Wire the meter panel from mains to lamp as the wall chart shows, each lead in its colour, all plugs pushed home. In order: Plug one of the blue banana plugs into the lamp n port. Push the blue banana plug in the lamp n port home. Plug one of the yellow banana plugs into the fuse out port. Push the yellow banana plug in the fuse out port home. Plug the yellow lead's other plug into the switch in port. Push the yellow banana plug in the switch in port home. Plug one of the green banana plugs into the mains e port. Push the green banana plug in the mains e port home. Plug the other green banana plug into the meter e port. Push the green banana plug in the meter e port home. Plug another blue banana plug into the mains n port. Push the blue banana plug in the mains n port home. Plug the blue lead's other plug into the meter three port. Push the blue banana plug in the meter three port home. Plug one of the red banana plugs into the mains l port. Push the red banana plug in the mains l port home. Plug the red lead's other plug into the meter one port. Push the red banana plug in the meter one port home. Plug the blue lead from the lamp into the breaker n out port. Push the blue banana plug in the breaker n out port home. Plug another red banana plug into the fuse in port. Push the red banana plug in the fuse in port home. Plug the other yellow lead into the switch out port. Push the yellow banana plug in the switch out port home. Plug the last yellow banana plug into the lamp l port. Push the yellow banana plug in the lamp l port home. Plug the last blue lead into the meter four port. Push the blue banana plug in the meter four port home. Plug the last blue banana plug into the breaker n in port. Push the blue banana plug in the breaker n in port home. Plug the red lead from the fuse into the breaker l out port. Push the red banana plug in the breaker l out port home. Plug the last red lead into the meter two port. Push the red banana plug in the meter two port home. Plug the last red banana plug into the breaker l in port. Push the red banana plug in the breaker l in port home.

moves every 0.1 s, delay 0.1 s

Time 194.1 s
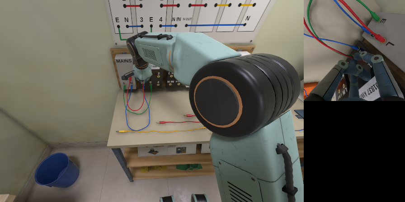C545 R488598385497591541494459591013t500528603i508502641m492502641e530528283

Rt500500498m515496489
hold
hold
R499500503
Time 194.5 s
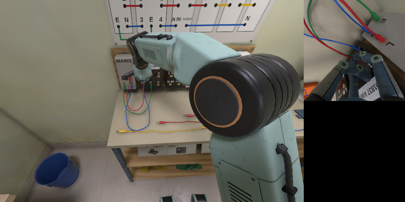C545 R488598385497591541494459591013t500528601i507501641m492501641e530528283

R499500507
R499500512
R499500516
R499501517
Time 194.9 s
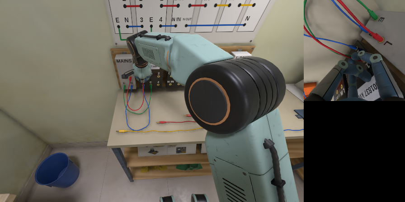C545 R487598388497591540494459591015t500528600i507495638m492495638e529530286

R499501516t500500502
R500501513i486507495m515507495
Rt500500499i485507495m516507494
hold
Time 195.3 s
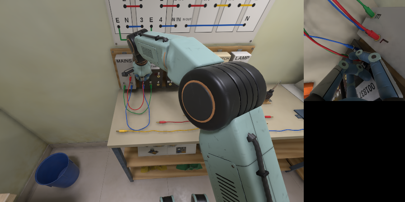C545 R487597392497592540494460591019t500528602i507490636m492490635e527534289

hold
hold
R500502500
R501501495
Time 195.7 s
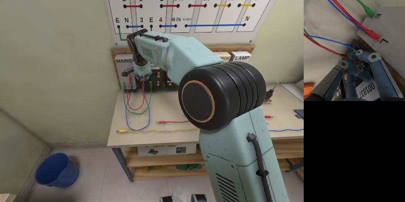C545 R487597391497591540494460591019t500528600i507490636m492490636e527534289

R501502496
hold
R500501501
hold
Ri508504505m495504503
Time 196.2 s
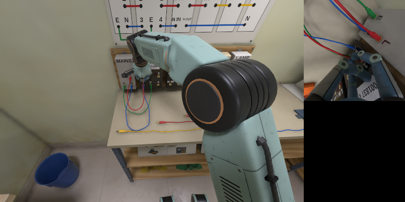C545 R487598389497591541494459591014t500528600i507496638m492496638e528532287

Ri511506503m491505501
Rm492505500
Ri511506502m491505500
Rt500500501i507508504m493508505
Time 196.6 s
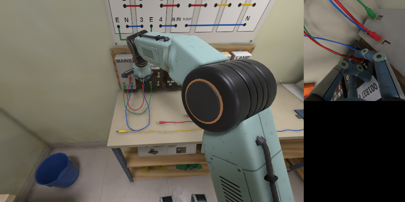C545 R487598389497591541494459591025t500528600i517502642m483501639e528532287

Ri501507504m500506505
Rt500500501i497505503m504504503
Rt500500502m503503503
Rm501502503
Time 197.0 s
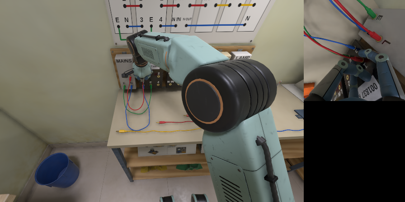C545 R487598389497591541494459591029t500528601i519509646m483507643e528532287

Rt500500501
Rm500501501
Ri499500501
hold
R500499499t500490511i511507500m489507500
R501494493t500466526i506504497m494504497
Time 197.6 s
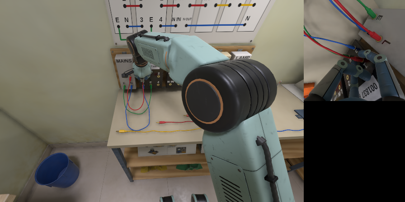C545 R487598389497591541494459591030t500526605i519511647m481511646e528532287

R503489485500501500500t500455527i510506487m490506487
R512487476500503500500i505503487m495503487
R523490471499506500500i502501491m498501491
R535497471499510500500i495497497m505497497
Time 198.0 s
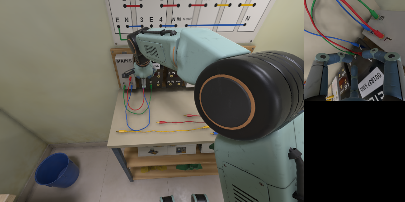C545 R491593382498591541497459591035t500484632i526515635m474515634e531526281

R544504475499512500500t500497501i494497499
R547507477499513499500t500499500i495497499
R548508478498513499500i495497500m505497500
R549509480498514500500t500499499i497498499m503498499
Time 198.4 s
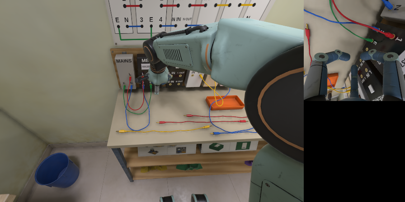C545 R513595369507591540516460590028t500480632i520511633m480512633e542516267

R550509482499514500500t500506496i490494494m510494494
R551508484499514500500t500514492i482490487m517490487
R550508486499513500500t500500501i500500501m500500501
R550509488499513499500
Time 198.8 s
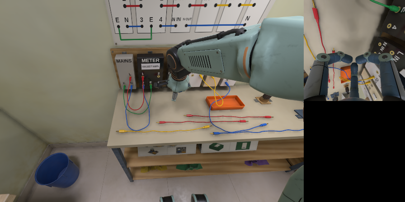C545 R535599362513592537535461585004t500489628i508504626m491504626e547512260

R551509489498513499500t500492505m492505507
R551509489499513500500
R551508489499514500500
R551508488499514499500
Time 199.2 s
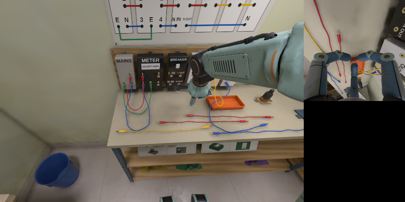C545 R555603357519593533549462578021t500481632i516509632m484509633e550511257

R551509488499513499500
R551509489499513500500
R552509489499514500500
R550509489500513500500
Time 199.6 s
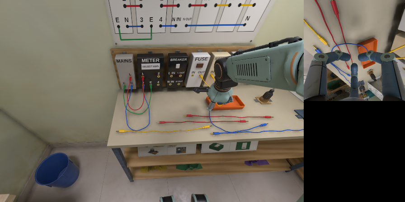C545 R581607351525593526566464565022t500481633i516509632m484509633e553511257

R551509488500513499500
R551509488499513499500
R549508489499513500500
R548508489500513500500
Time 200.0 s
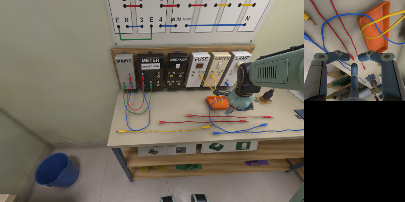C545 R601611346529593521577464553022t500481633i516509632m484509633e555512260

R546508489500512500500
R543507489499511500500
R542507488499511499500
R542507488500511499500
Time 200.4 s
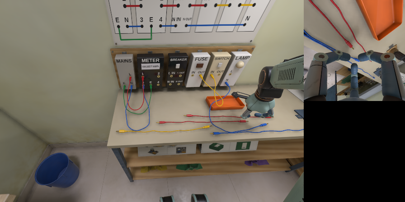C545 R621614341531594515586466539022t500481633i516509632m484509633e561515265

R540507489500510500500
R532506491500508500500
R522504494500506499500
R510501497500503499500
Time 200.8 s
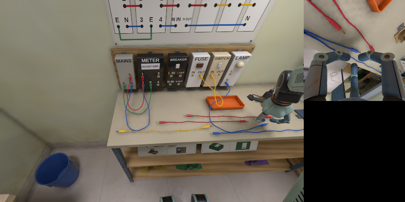C545 R638617336533594510590466526022t500481633i516509632m484509633e569518270

hold
hold
R500500500
Rt500505504
Rt500510506
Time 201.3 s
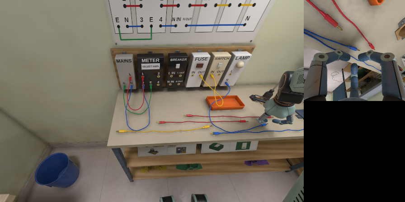C545 R639617336533594510590465525022t500481633i516509632m484509633e569518270

Rt500517497
Rt500522488
Rt500521486
Rt500519484
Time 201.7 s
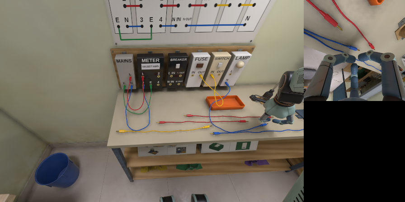C545 R639617336533594510590465525011t500503628i516509632m484509633e569518270

Rt500517483
Rt500515481
Rt500511486
hold
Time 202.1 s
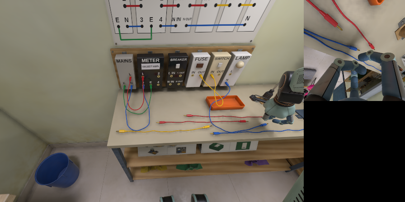C545 R639617336533594510590465525025t500524607i516509632m484509633e569518270

hold
R500508500
R501516501500501500500
R501523501
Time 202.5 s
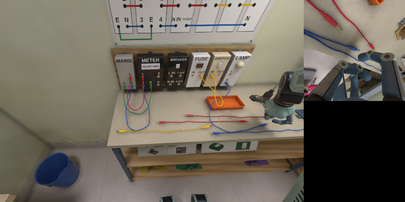C545 R639620336533594509590465525028t500528602i516509632m484509633e570519271

R501526501500501500500
R500523501
R500516501
R500510500t500500499
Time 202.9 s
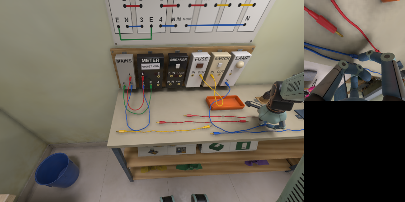C545 R639630336533594509591466524028t500528602i516509632m484509633e573522275

R500505500t500499498
R500503500
R500501500
hold
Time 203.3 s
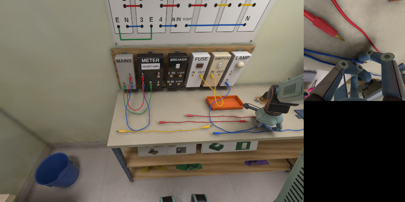C545 R639632336533594509591466524027t500528600i516509632m484509633e573523276

Rt500501501
Rt500501502i492496502m508496502
Ri492495500m508495501
Ri487493490m512493493
Rt500500501i487493489m508495501
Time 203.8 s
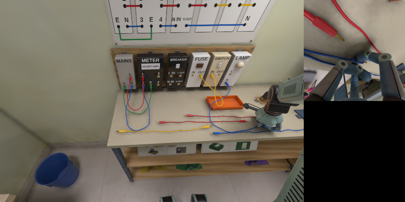C545 R639632336533594509591465524021t500528602i512506634m488507634e573523276

Rt500500498m513493489
Rm515496489
Ri486497491
Rm513499491
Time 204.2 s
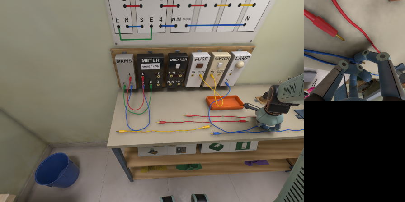C545 R639632336533594509591465524018t500528600i512502632m490501632e573523276

Rt500500501
Rm513499492
Rt500500502
hold
hold
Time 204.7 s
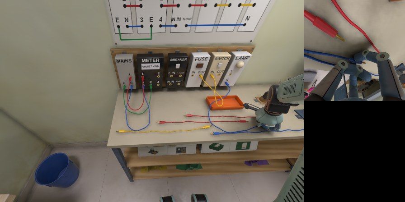C545 R639632336533594509591466524018t500528602i512501631m490501631e573523276

R500490500
R499478500
R495466501500498500500
R489459502500496500500
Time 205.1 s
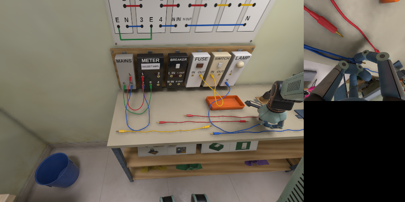C545 R638623336533594510590465525018t500529602i512501631m490501631e570520272

R481458504500493501500
R475458506499490501500
R472458506499489501500
R471459506499488501500
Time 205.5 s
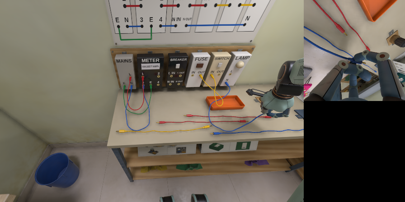C545 R628604338531594514586466537018t500529602i512501631m490501631e562514263

R471459506500488501500
R471458507500488501500
R471458507499489501500
R471458507499489501500
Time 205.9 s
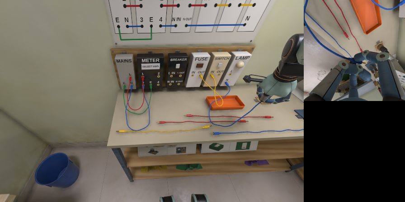C545 R617588341528594518579466551018t500528602i512501631m490501631e557511257

R471458506499488501500
R472458506500488501500
R472459507500489501500
R471460508499488501500
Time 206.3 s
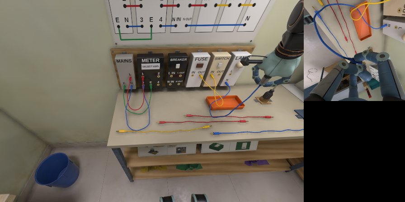C545 R602567344524595523568467565018t500529602i512501631m490501631e553509250

R467464510499486501500
R464473512499485502500
R463496515499485502500
R464518518499486501500
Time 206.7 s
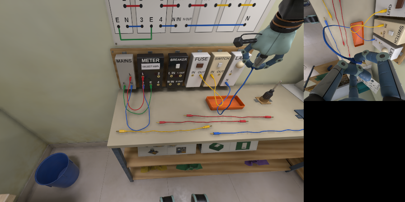C545 R586556350517595526552469579018t500529602i512501631m490501631e552509251

R467531518499486501500
R471537518500487501500
R472540517500488501500
R472540517500489501500
